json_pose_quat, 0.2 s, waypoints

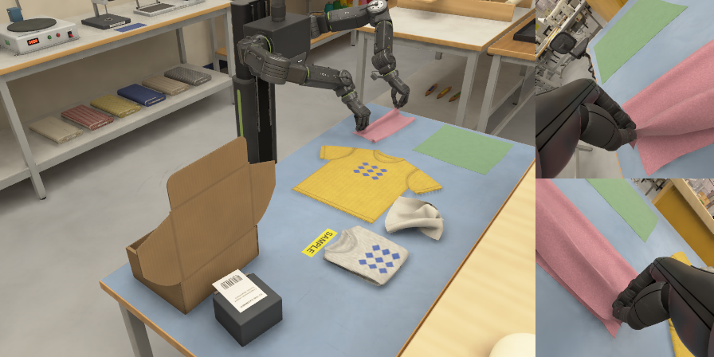R 548 -103 26, 1 0 -100, 100 0 1, 0, tips 12 32 104, 17 38 104, 4 41 105, -11 38 102, -23 40 92. L 595 111 49, 0 0 -100, -100 -1 0, 0, tips 10 -31 104, 15 -40 105, 3 -40 105, -11 -38 102, -23 -39 92. Base. Camera 1368 -1589 882, -56 63 -55, 76 65 -4
{"right": {"position": [0.548, -0.103, 0.026], "rotation": [0.003, 0.706, 0.708, 0.001], "gripper": 0.000, "thumb": [0.012, 0.032, 0.104], "index": [0.017, 0.038, 0.104], "middle": [0.004, 0.041, 0.105], "ring": [-0.011, 0.038, 0.102], "little": [-0.023, 0.040, 0.092]}, "left": {"position": [0.595, 0.111, 0.049], "rotation": [0.002, 0.710, -0.704, 0.000], "gripper": 0.000, "thumb": [0.010, -0.031, 0.104], "index": [0.015, -0.040, 0.105], "middle": [0.003, -0.040, 0.105], "ring": [-0.011, -0.038, 0.102], "little": [-0.023, -0.039, 0.092]}, "base": [0.000, 0.000, 0.000]}

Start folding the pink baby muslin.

{"right": {"position": [0.555, -0.104, 0.036], "thumb": [0.014, 0.045, 0.099], "index": [0.017, 0.031, 0.101], "middle": [0.004, 0.038, 0.103], "little": [-0.023, 0.041, 0.092]}, "left": {"position": [0.595, 0.111, 0.048], "thumb": [0.014, -0.046, 0.098], "index": [0.016, -0.030, 0.100], "middle": [0.004, -0.037, 0.103], "little": [-0.023, -0.040, 0.092]}}
